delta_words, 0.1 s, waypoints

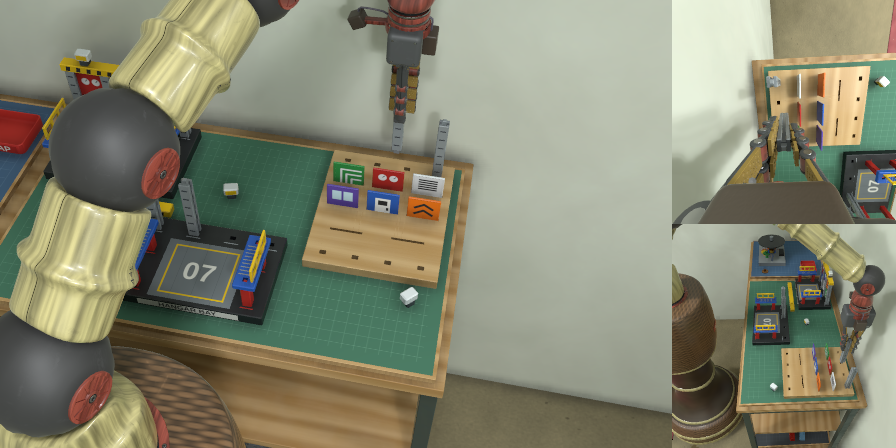R 116 899 1020, 1 100 1, -21 1 -98, 17. Base. Camera 1094, 0 76 65, 100 -1 0

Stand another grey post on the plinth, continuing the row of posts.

R left 68 up 13 near 38 ccw 1 close 9 B501499500
